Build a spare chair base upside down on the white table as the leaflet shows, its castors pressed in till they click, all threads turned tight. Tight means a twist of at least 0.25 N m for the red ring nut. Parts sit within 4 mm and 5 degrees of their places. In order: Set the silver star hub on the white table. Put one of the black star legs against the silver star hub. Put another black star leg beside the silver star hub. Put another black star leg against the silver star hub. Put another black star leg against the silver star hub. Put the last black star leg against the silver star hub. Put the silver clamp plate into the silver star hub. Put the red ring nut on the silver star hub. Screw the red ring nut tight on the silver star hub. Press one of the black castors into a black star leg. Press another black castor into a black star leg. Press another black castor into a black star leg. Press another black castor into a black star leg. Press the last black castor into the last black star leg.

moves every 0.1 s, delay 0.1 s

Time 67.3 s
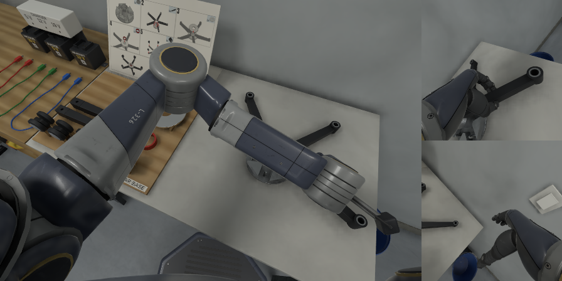C558 R624566326500600500515500599096t515488623i521606624m504606625r487607622l472604602e631567243 L572631298500600500430500429019t513472624i523439625m508438625r490457556l478459551e487564321 E509558

hold
hold
L498499499500496500500
L498499499501493500500
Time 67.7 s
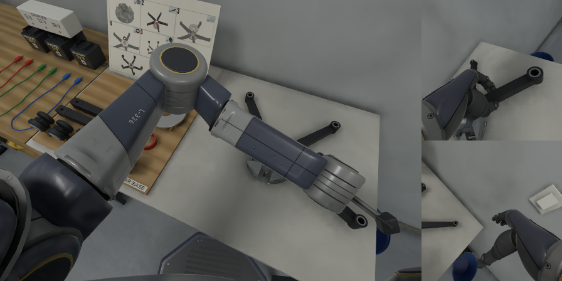C558 R624567326500600500515500599096t515488623i521606624m504606625r487607622l472604602e631567243 L572631298500600500430500428019t513472624i523439625m508438625r490457556l478459551e487564320 E509558

L499500499
L499502499500499500500m497519491
L499505499e500500500
L499507500e500501500
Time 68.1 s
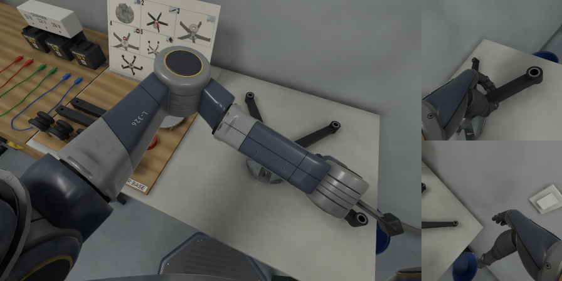C558 R624567326500600500515500599096t515488623i521606624m504606625r487607622l472604602e631567243 L572633298500600500434500425019t513472624i522439625m505438625r490457556l478459551e489565320 E509558

L499508499e501504499
L498509499e501504499
L499508499
L499507499
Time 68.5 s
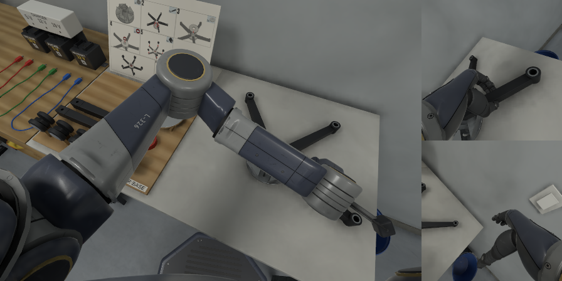C558 R624567326500600500515500599096t515488623i521606624m504606625r487607622l472604602e631567243 L572636298500600500434500425019t513473624i522439625m504438624r490457556l478459551e489566319 E509558

L499510499
L499512499
L498512499
hold
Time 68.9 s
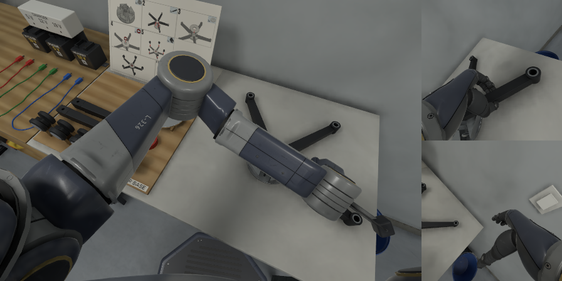C558 R625567326500600500515500599096t515488623i521606624m504606625r487607622l472604602e632568244 L573636299501600501434501425019t513473624i522439625m504439624r490457556l478459551e490567320 E509558

hold
hold
L498503499
L498494499
L499487499
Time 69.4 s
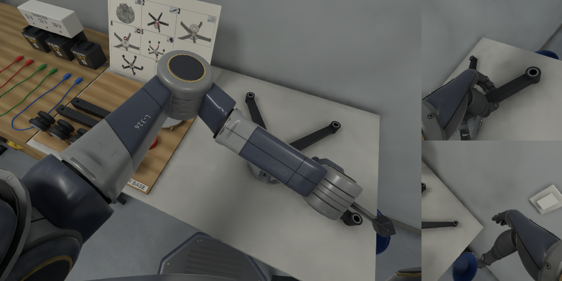C558 R624567326500600500515500599096t515488623i521606624m504606625r487607622l472604602e631567244 L572636298500600500434500425019t513473624i522439625m504438624r490457556l478459551e490566319 E509558

L499483499
L498488499e501492500
L498495499
hold
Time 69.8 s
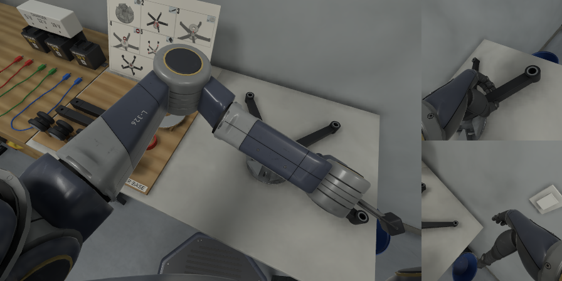C558 R624567326500600500515500599096t515488623i521606624m504606625r487607622l472604602e631567243 L572631298500600500434500425019t513473624i522439625m504438624r490457556l478459551e489564320 E509558

hold
L500500500500503500500
L501500499500505500500
L500501500
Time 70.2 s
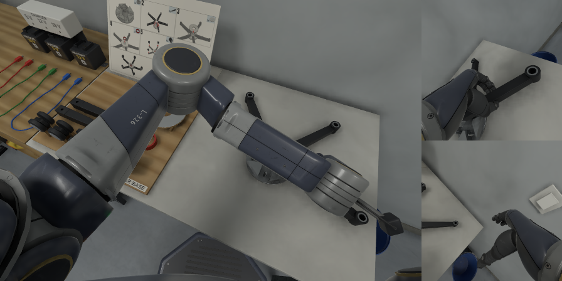C558 R624567326500600500515500599096t515488623i521606624m504606625r487607622l472604602e631567243 L572631298500600500432500427019t513473624i522439625m504438624r490457556l478459551e488564320 E509558

L499502500
L499504499
L499506499
L499508499
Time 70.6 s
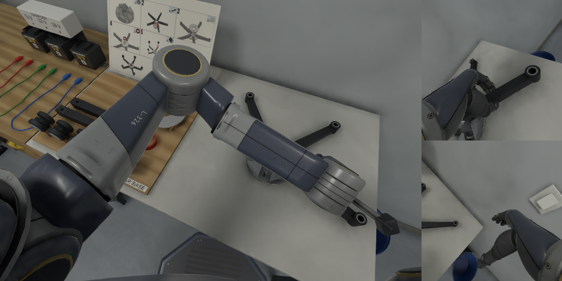C558 R624567326500600500515500599096t515488623i521606624m504606625r487607622l472604602e631567243 L572633298500600500431500428019t513473624i522439625m504438624r490457556l478459551e488565320 E509558

L499509499
L499509499
L499508499
L498507499e500500500
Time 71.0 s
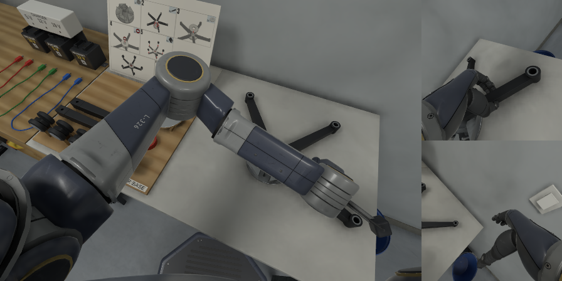C558 R624567326500600500515500599096t515488623i521606624m504606625r487607622l472604602e631567243 L572637298500600500431500428019t513473624i522439625m504438624r490457556l478459551e488567320 E509558

L499505499
hold
L499500499
hold
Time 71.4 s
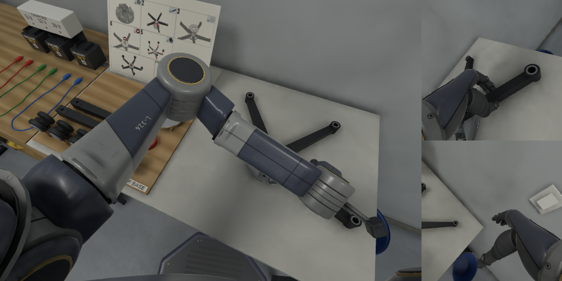C558 R624567326500600500515500599096t515488623i521606624m504606625r487607622l472604602e631567243 L572639298500600500431500428019t513473624i522439625m504438625r490457556l478459551e489568319 E509558

Lt506460482m501519490
hold
L499498499500501500500
L499496499
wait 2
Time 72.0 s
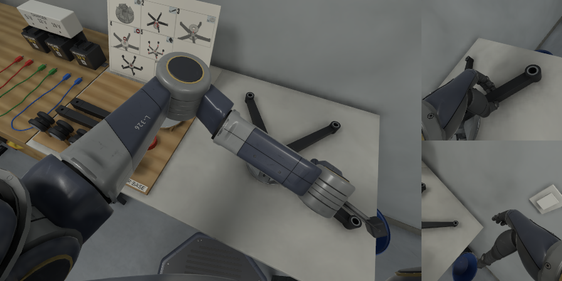C558 R624567326500600500515500599096t515488623i521606624m504606625r487607622l472604602e631567243 L572639298500600500430500428019t514473624i522439625m506438625r490457556l478459551e488568319 E509558

L499501499
L499502499
hold
hold
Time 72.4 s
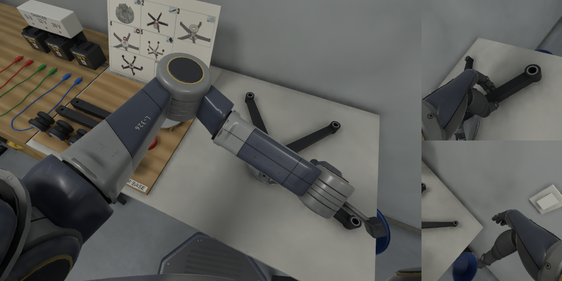C558 R624567326500600500515500599096t515488623i521606624m504606625r487607622l472604602e631567243 L572639298500600500430500428019t514473624i522439625m506438625r490457556l478459551e489568319 E509558

L499500500t504469489i499515495m500515493
Lt501489498i500505499m500505498
Lt500501500i500499500m500499500
L499500499t500502500i499498500m499498500
Lt500503500i499497500m499497500
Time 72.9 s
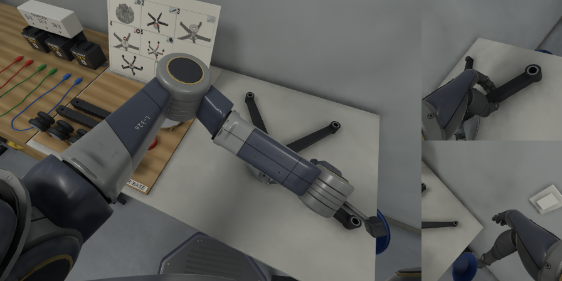C558 R624567326500600500515500599096t515488623i521606624m504606625r487607622l472604602e631567243 L573639298500600500430500428023t514475624i523437625m506437625r490457556l478459551e489568320 E509558

Lt500503500i499496500m500496500
Lt501505500i500492500m500493500r500502503l500500503
Lt501503500i501494500m501494500r500503504l500501503
Lt501501500i501496500r500502507l501502506
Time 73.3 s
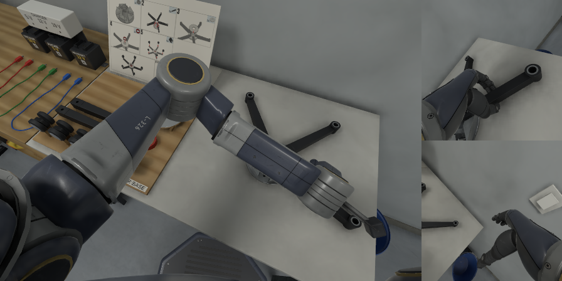C558 R624567326500600500515500599096t515488623i521606624m504606625r487607622l472604602e631567243 L572640298500600500430500428033t514479624i522431625m506431625r490458557l478459552e488568319 E509558

Li501498500r500500504l500501504
L499498499r500500503l500500503
L499490499t500499500r500500502l500500502
L497480500r500501503
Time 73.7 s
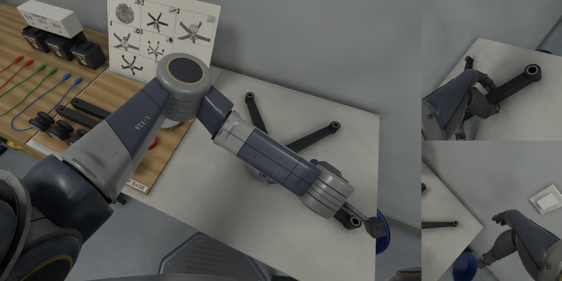C558 R624567326500600500515500599096t515488623i521606624m504606625r487607622l472604602e631567243 L572639298500600500430500428036t515479624i523428625m506429625r490459563l478460557e488568319 E509558

L489474505r500500502
L481471511r500500502l501500501e479482512
L470475520500499500500e467481516
L461481530e455486518
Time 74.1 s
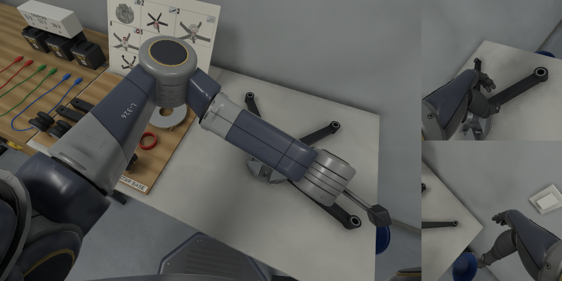C558 R624567326500600500515500599096t515488623i521606624m504606625r487607622l472604602e631567243 L567627302500600500430500428035t515478624i523428625m506429625r490460566l479460559e483562323 E509558

L454487538500498500500l500501501e446489515
L451492544500497500500e440491511
L451497546500496500500e439493506
L452498546500496500500e441495500
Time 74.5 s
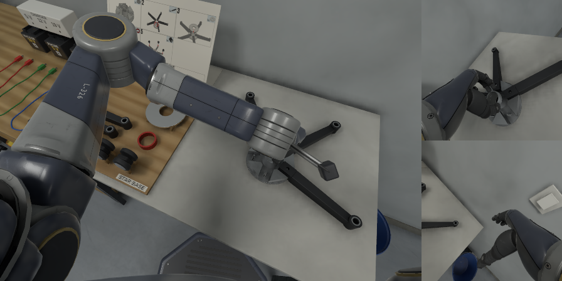C558 R624566325500600500515500599096t515488623i521606624m504606625r487607622l472604602e631567243 L546622319500600500433500426035t515478624i523428625m506429625r490460566l479461560e460556329 E509558

L451499545500496500500e442494495
L450500544500495501500e444495491
L449499542500495501500e450494487
L448500539500496500500e452495483
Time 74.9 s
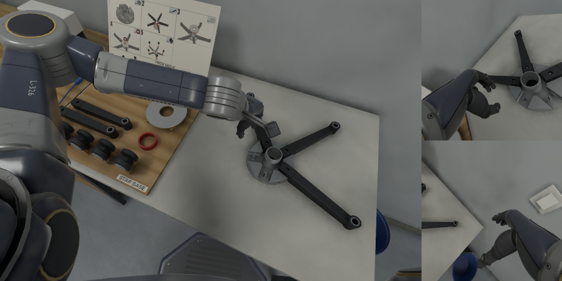C558 R624567325500600500515500599096t515488623i521606624m504606625r487607622l472604602e631568243 L525623339500600500439500421035t515478624i523428625m506429625r490460566l478461560e434555327 E509558

L446499535500496500500e453495479
L444499530500495500500e456495476
L443499525500495500500e460494474
L441499521501496500500e460494470
